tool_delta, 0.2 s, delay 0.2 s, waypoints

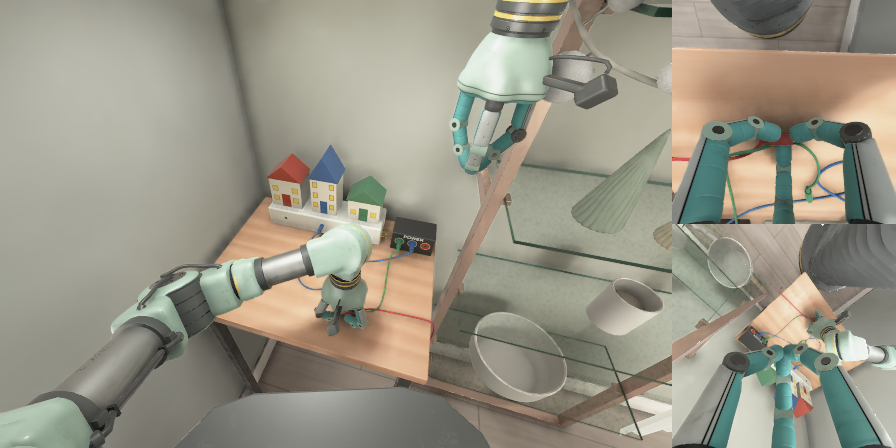R 188 204 345, 1 100 0, -100 1 -4, 0, tips 0 -8 146, 7 3 147, -6 3 147. L 18 601 337, 1 100 3, -97 2 -26, 13, tips 0 16 131, 13 -5 132, -12 -7 133. Base. Head -2 43. Camera 612, 0 68 73, 100 0 0

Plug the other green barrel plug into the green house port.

R500499500499500500501t500503499i496497497m504497498 L500500499500500499487t500497498i493502496m508505495 B500500500
